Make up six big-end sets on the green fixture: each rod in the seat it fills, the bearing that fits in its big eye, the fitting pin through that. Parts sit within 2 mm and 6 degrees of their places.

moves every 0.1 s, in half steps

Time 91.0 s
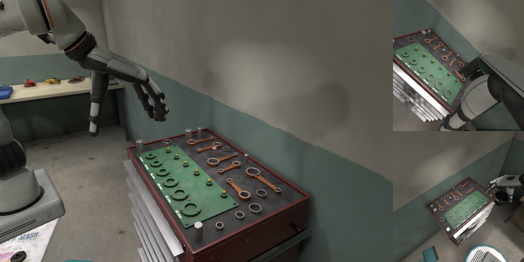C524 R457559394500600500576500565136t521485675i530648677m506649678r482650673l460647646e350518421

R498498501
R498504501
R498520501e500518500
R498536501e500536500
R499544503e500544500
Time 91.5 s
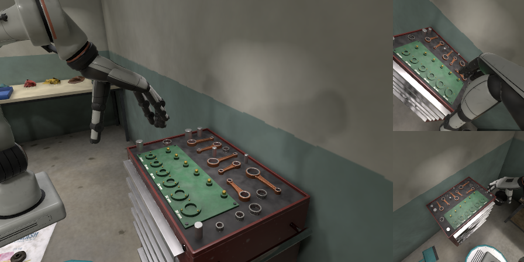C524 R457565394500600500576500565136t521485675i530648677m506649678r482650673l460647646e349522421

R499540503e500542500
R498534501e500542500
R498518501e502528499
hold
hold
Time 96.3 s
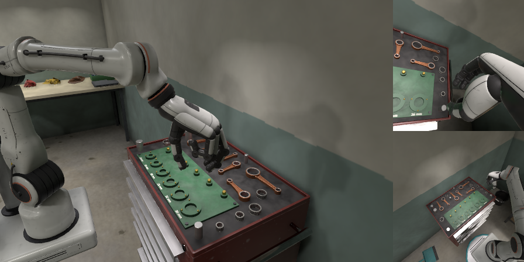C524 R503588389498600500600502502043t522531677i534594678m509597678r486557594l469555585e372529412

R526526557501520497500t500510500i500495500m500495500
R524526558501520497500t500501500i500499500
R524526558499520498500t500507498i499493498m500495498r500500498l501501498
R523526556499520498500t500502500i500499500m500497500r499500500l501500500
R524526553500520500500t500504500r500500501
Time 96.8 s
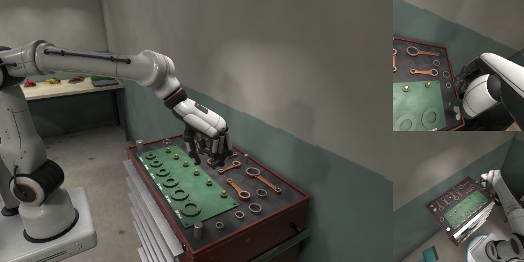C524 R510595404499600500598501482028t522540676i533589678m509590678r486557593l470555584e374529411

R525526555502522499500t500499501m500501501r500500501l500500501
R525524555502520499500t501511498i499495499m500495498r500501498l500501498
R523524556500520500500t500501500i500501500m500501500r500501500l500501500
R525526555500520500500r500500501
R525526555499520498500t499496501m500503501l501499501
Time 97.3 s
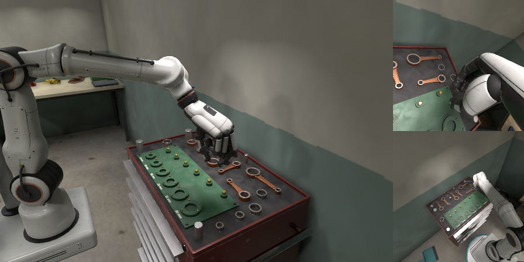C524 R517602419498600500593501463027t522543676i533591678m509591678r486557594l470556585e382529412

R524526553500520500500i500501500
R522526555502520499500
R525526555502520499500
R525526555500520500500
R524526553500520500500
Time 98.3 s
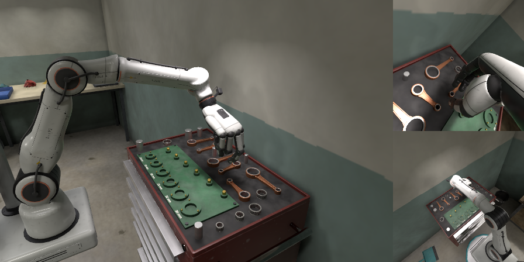C524 R531617450499600501571501429028t521542677i533591678m509591678r486557594l470555585e410537426

R524526553502520499500
R522526550500518500500
R519524545501516502500
R516524537500514500500
R508522521502508499500
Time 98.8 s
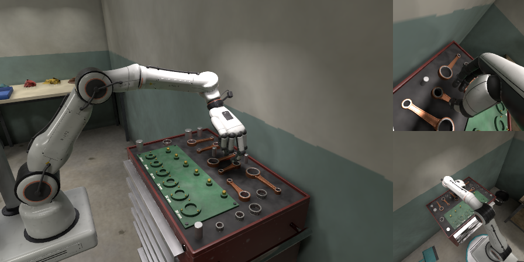C524 R537624462499600501558501419028t521542677i533591678m509591678r486557594l470555585e423547436

R501520506
R499514498
R499508498
hold
R499500498500500500500
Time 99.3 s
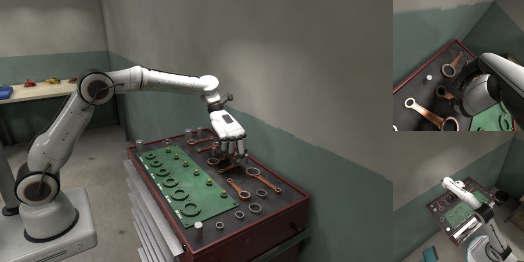C524 R537627463499600502558502419028t521542677i533591678m509591678r486557594l470555585e424548437

hold
R497498499
hold
hold
R498496497
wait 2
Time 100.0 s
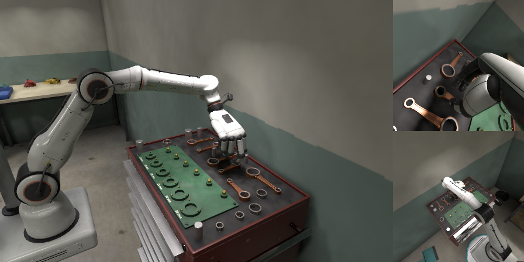C524 R537627462499600502558502419028t521542677i533591678m509591678r486557594l470555585e424548437

R497498499
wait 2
R495508496502500499500
R492518495
R493524497503502501500
R497524499
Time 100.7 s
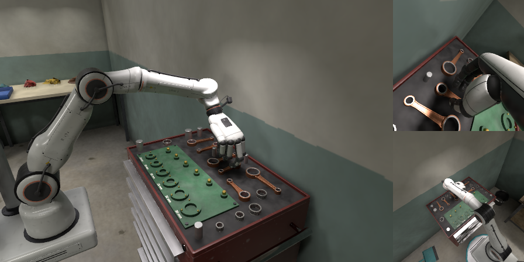C524 R536631462499600503558503418028t521542677i533591678m509591678r486557594l470555585e423547437

R499524498500500500500
R498518497
R499508498
hold
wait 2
R499500498
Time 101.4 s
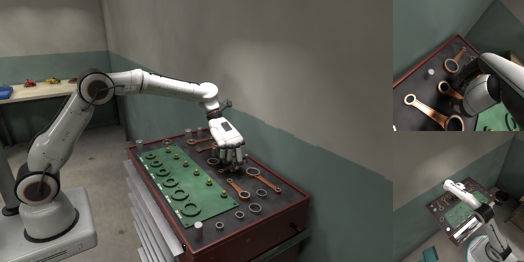C524 R536635462499600503558503419028t521542677i533591678m509591678r486557594l470555585e424548437

R499504498
R498506497
R496508498
R497508499
R500508500
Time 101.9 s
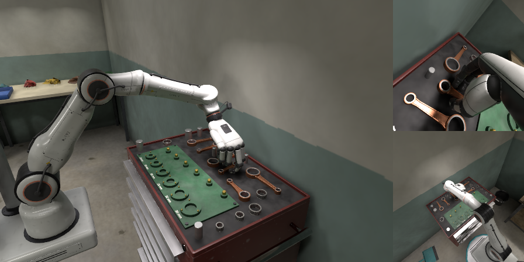C524 R536637462499600503558503419028t521542677i533591678m509591678r486557594l470555585e424548437

R499506498
R497498499
hold
R499498498
hold
Ri501500500
hold
Rt500505500i500496500m500495500
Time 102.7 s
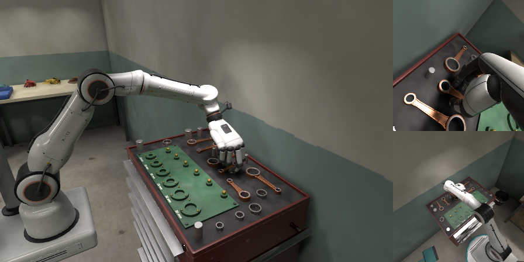C524 R536637462499600503558503419027t521542677i534591678m509591678r486557594l470555585e424548437

hold
Ri500495500m500495500
Rt500504500i500495500m500495500
Rt500504500i499500500m500495500
Rt500504500i500501500m500495500
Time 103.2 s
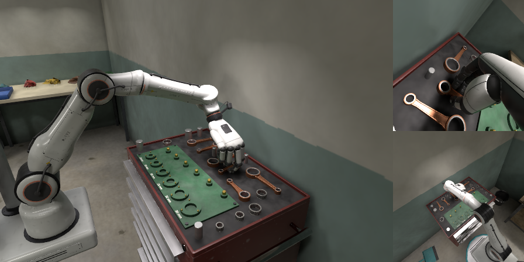C524 R536637462499600503558503419015t522548677i533586678m509583678r486557594l470555585e424548437

Rt500505499i499496499m500498499r500500499
Rt502519493i499489497m500492495r500500496l500501497
Rt503532487i497483494m499485492l501500496
Rt504536484i497482493m499483491r500500496l501501496
Ri497481493m499482491r500500496l501501496
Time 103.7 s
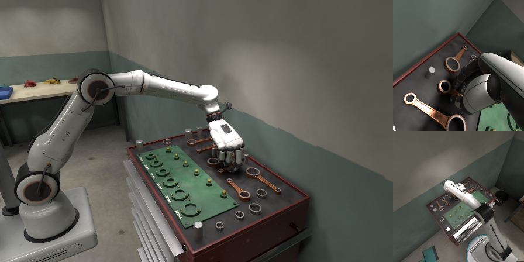C524 R536637462499600503558503419011t522551676i533584678m509583677r486557589l470556580e424548437

Rt504535485r500500496
Rr500501496l500501497
Rr500501496l500501497
hold
R494488501500496500500r499501496l500501497
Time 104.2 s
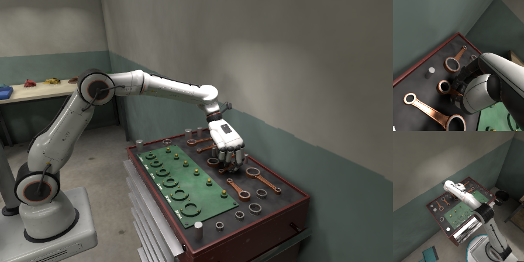C524 R536637462499600503558503419011t522551676i534584678m510583677r486558584l470558576e424548437

R486464504500486500500
R475440509500472500500
R462432512500460500500r500502498l500501498
R457446515500454500500
R454472517502450499500
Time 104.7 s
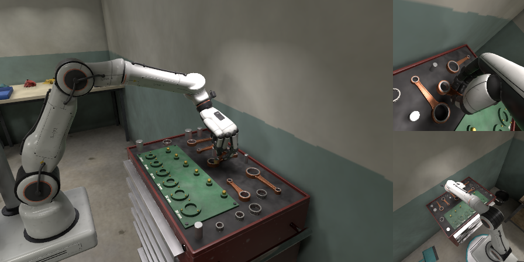C524 R527624465498600502582503442011t522551676i534584678m510582677r486560580l469559572e412539431

R453492515502450499500r499502499
R455498514500452500500
R456498516500450500500
R453498515502450499500
R452498513503450501500
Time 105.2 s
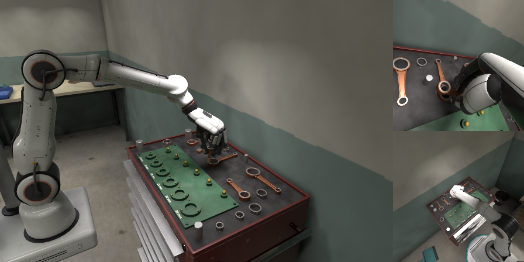C524 R515624470498600500599501487011t522551676i534583678m510582677r485561579l469559572e396532422

R455496514503450501500
R456496516503450501500
R453498515503450501500
R453498515503450501500
R455498514503450501500
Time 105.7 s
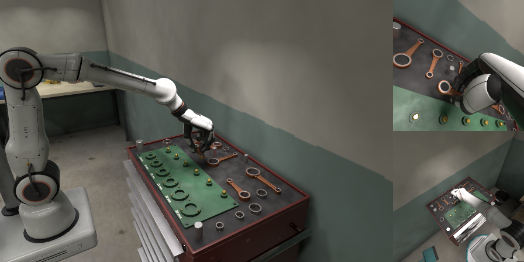C524 R502624475499600499594501534011t522551676i534583678m510582677r485561579l469559572e386529416

R455498514501450502500
R455498514501450502500t505535485m497482491
R456496516503450501500
R454498517504450502500
R454498517504450502500
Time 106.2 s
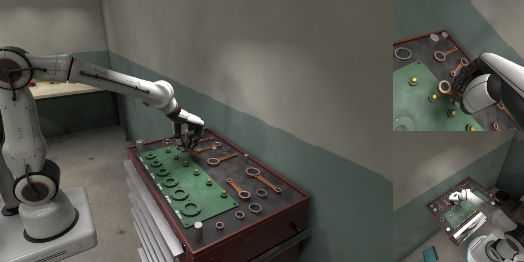C524 R490624479501600498567501574011t522551676i534584678m508582677r485561579l469559572e381529413

R456498516501450502500
R456498516501450502500
R456498516502450503500
R456498516502450503500
R454498517502450503500
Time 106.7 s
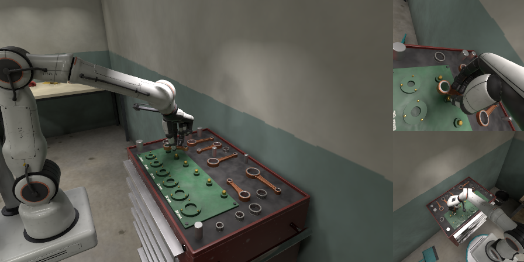C524 R478624484503600498526501597011t522551676i534584678m508582677r485561579l469559572e382529413

R454498517500450504500
R454498517500448504500
R456500516500450504500
R456502516500450504500
R454506517499450503500
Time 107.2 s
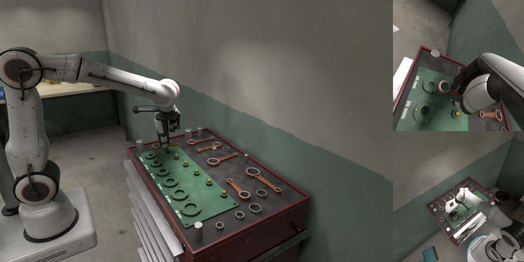C524 R466624489504600499477501597011t522551676i534584678m508582677r485561579l469559572e386529416

R456512516499452503500
R462512512500460504500
R476512508500472504500
R486506504500486504500
R493502500499494503500
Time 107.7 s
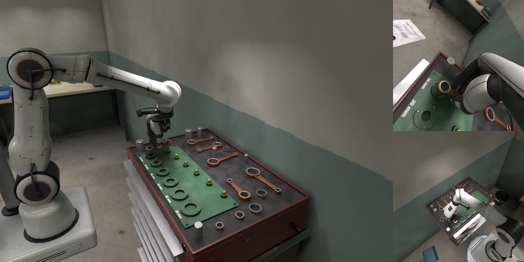C524 R459627491503600500452501588011t522551676i534584678m508582677r485561579l469559572e390530419

hold
hold
hold
hold
R502500499
hold
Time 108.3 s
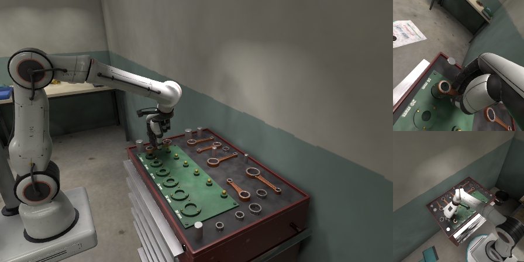C524 R459627491503600500452501588011t522551676i534584678m508582677r485561579l469559572e391530419

hold
hold
hold
R497500499499498503500
R497504499497498507500
R500508500496498505500
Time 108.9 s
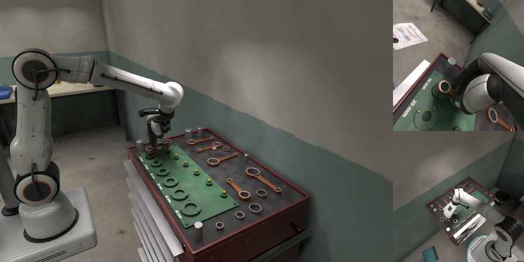C524 R459628492500600499451501587011t522551676i534584678m508582677r485561579l469559572e393531420

R502510499
R499508498
R498508497
R498508497
R499510498m500484492
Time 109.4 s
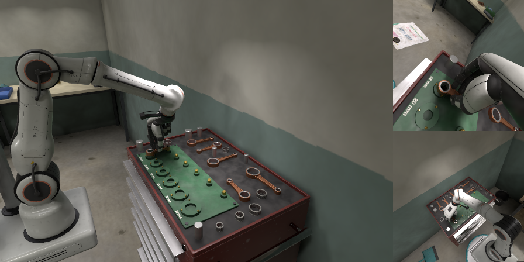C524 R459631491500600498451502587011t522551676i534584678m508582677r485561579l469559572e394531421

R497508499
R497504499
hold
hold
R499500498t502525491i498486495m499488495
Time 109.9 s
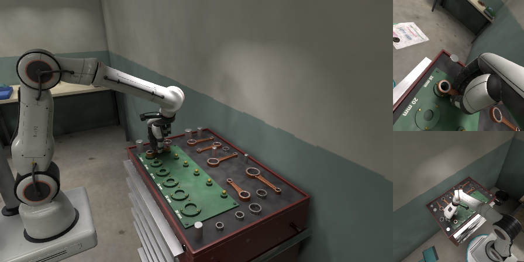C524 R459632491500600498451502587011t522550676i534584678m510582677r485561579l469559572e395531421

Rt501507498i499496499m500497499
Rt500499500i500501500m500501500
Rt500499500i500501500m500501500
Rt500499500i500502500m500502500
Rt500499500i500502500m500502500
Rt500494500i500506500m500507500r500499502l500499502
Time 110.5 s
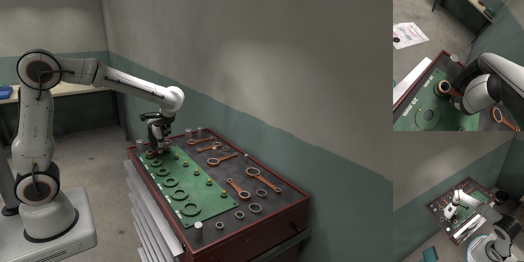C524 R459632491500600498451502587018t522547676i534587678m510585678r485561579l469559572e395531421

Rt499493500m499506500r500498506l501498505
Rt499495500i500503500r501495507l502496506
Rt500499500r500498508l501498507
R499494498t500501500m500501500r500500505
R499478498r500501505l500500505
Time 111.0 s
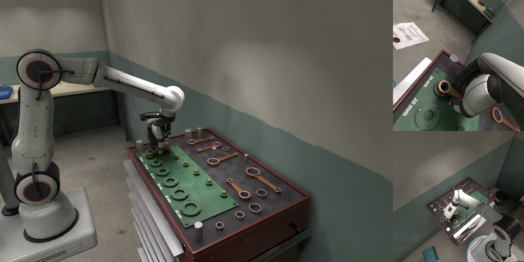C524 R459632491500600498451502587028t522542676i534591678m509591678r486558590l469556581e395531421

R500464496t500499500r500500503l501500502
R505456485500504500500t500499500r500500503l501500502
R514460470500510500500r500499502l501500502
R531476443501518502500
R543492421501526502500
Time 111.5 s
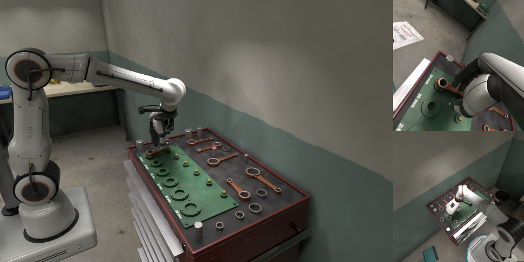C524 R464623483500600499460501591029t521541676i534591678m509591678r486557594l470556585e391530418

R549500408500530500500
R550500403499530498500
R550500403499530498500
R552500402497532499500
R553500403498532501500
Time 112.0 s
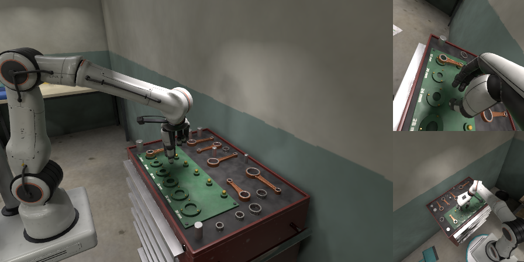C524 R478623457499600500488500599029t521541676i534591678m509591678r486557594l470556585e389530413

R551500405497530499500
R551500405497530499500
R552500402497532499500
R551500405497530499500
R550500406497530499500
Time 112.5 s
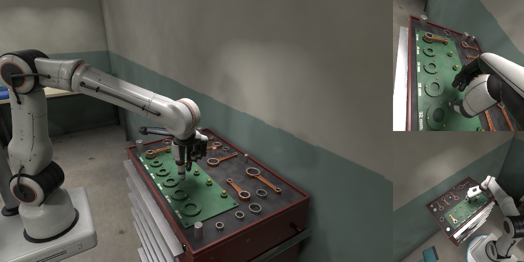C524 R492623431498600501517499598029t521541676i534591678m509591678r486557594l470556585e394531409

R551500405498532497500
R553500403498532497500
R552500402497530499500
R551502405497530499500
R551506407496532498500
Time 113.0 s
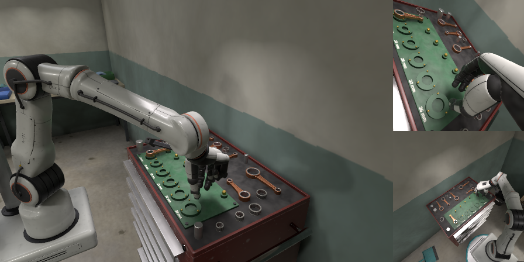C524 R506623405499600501545499589029t521541676i534591678m509591678r486557594l470556585e401533403

R551510405498532497500
R551520407498530497500
R544528419499526498500
R532524442497520499500
R517518466496512498500
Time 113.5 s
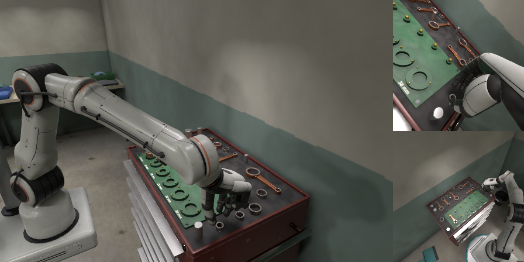C524 R518629384498600502565500576029t521541676i534591678m509591678r486557594l470556585e410537395

R506508487
R501502497
hold
hold
hold
hold
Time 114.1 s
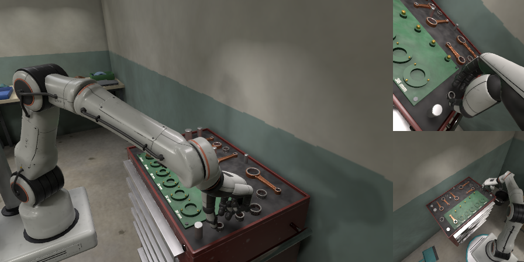C524 R519630383500600501566500575029t521541676i534591678m509591678r486557594l470556585e411538395

R498498504
hold
hold
R498500501
R498506501
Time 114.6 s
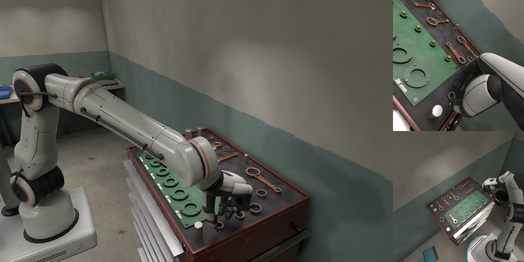C524 R518630383500600501566500575029t521541676i534591678m509591678r486557594l470556585e410537395

R497514502
R496520500
R497522499
R498518501
R498514501
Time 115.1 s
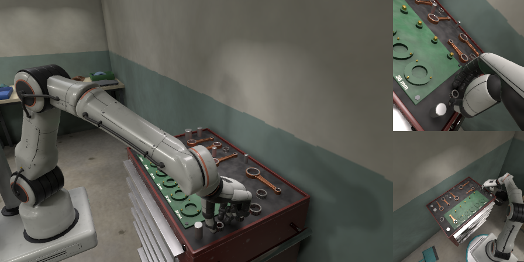C524 R518635383500600501566500575029t521541676i534591678m509591678r486557594l470556585e412538394

R498506501
hold
hold
Rt500505500i500495500m500496500
hold
Ri500494500m500495500
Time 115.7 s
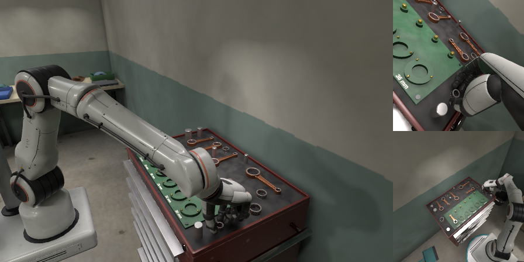C524 R518636383500600501566500575022t522545677i534588678m509588678r486557594l470556585e412538394

Rt500504500i500494500m500495500
Rt500504500i500494500m500495500
Rt499500500i500499500m499500500
Rt500504499i499498499m500499499r500500499l500500499
Rt501509497i499497498m500497498r500500496l500500496
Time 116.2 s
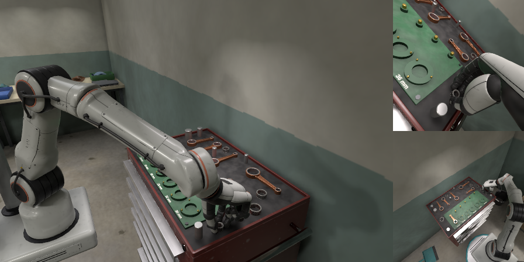C524 R518636383500600501566500575017t521546677i534583678m509585678r486557594l470556585e412538394

Rt501512497i499495498m500495498l501500496
Rr500500496l501501496
Ri499494498m500495498r500500496l501501496
Rr500500496
Rm500494498r500501496l500501497
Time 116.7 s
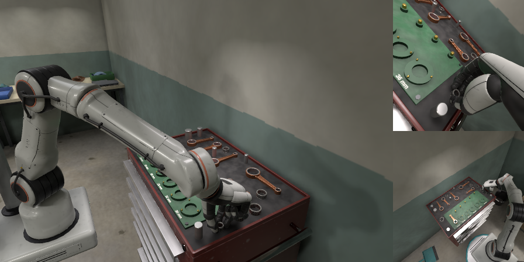C524 R518636383500600501566500575015t521548676i534583678m509585678r486557587l470557578e412538394

Rr500501496l500501497
hold
R497486502t501510497r499501496l500501497
R494464506498500501500
R483446522498502501500
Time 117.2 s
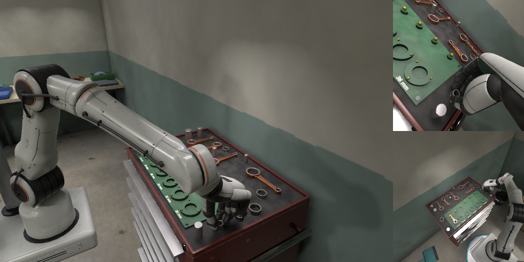C524 R518633384499600500566500575015t521548676i534583678m509584678r486558581l469558574e411538395

R468442548498506501500r500502499l500501499
R453456572498508501500
R443478587497508502500
R439494592498508504500r499502499
R439498595498508504500
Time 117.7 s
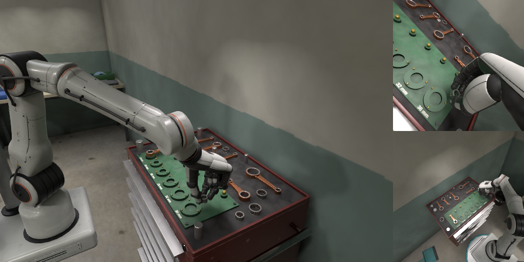C524 R506624403498600498571503570015t521548676i534583678m509584678r486560580l469559573e392530405

R438498593499508503500
R438498593499508503500
R439498592499508503500
R441498591498508504500
R439498592499508503500
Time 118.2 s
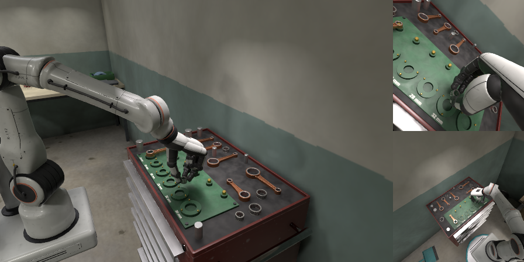C524 R489624428495600496577507564015t521548676i534583678m509584678r485561580l469560573e371529411

R441498591499508503500
R441498591500508504500
R441498591500508504500
R439498592500508504500
R441498591499508503500
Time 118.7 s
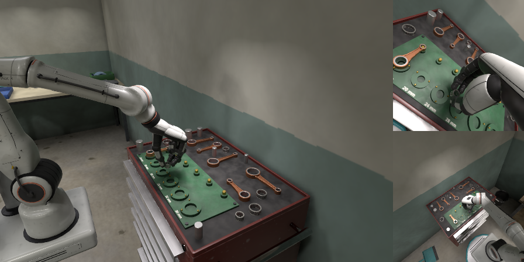C524 R473624453492600494581510557015t521548676i534583678m509584678r485561580l469560573e358530406

R440498594499508503500
R441498591502508503500
R441500591503508505500
R443500590500508504500
R450502578500508504500
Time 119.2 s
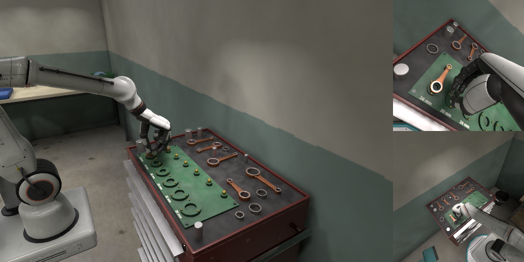C524 R456624478489599493585513551015t521548676i534583678m509584678r485561580l469560573e360531398

R461502559502506503500
R476504536502504503500
hold
R498502501
hold
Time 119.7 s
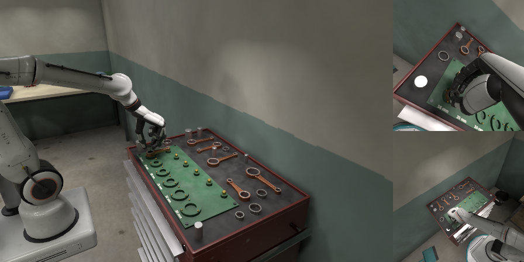C524 R450625487488599494587514548015t521548676i534583678m509584678r485561580l469560573e363530398

hold
hold
Rt502511497
hold
R502500496
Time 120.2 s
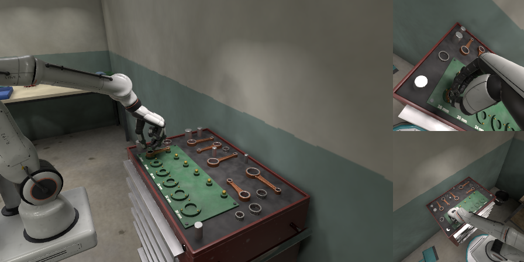C524 R450625487487599494587514548015t522548676i534583678m509584678r485561580l469560573e363530398

hold
hold
hold
R501504497
R501510497
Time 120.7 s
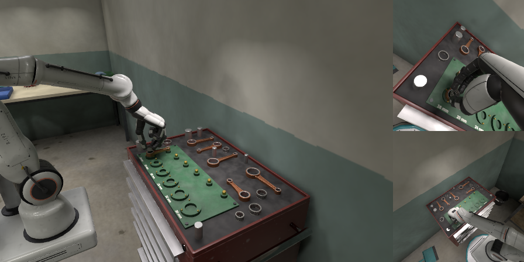C524 R450626486487599494587514548015t522548676i534583678m509584678r485561580l469560573e363530398

R499512498
R500510500
R503504501503500498500
R503500501504500495500
R501500497505502490500
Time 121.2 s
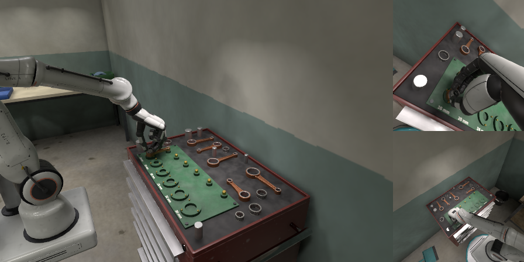C524 R451628487490599496587511548015t522548676i534583678m509584678r485561580l469560573e363530398

R495502496508500486500
R492504495508500486500
R492504495507500489500
hold
hold
